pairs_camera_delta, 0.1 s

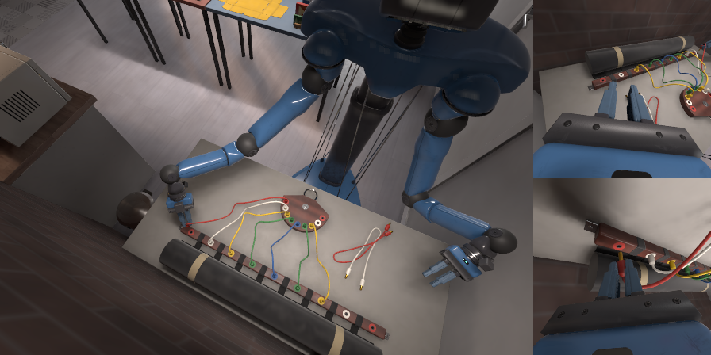R -329 186 1005, 13 89 45, 97 -20 13, 14. L 520 320 769, -78 59 20, -49 -78 39, 22. Base. Camera 1080, -1 -43 -90

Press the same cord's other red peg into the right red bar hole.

R: position x=-1 y=+18 z=+5 rotation rx=-5.9 ry=+4.8 rz=+1.8 grip=-14 | L: position x=+0 y=+0 z=+0 | base forward=+0 left=+0 turn_left=+0.0
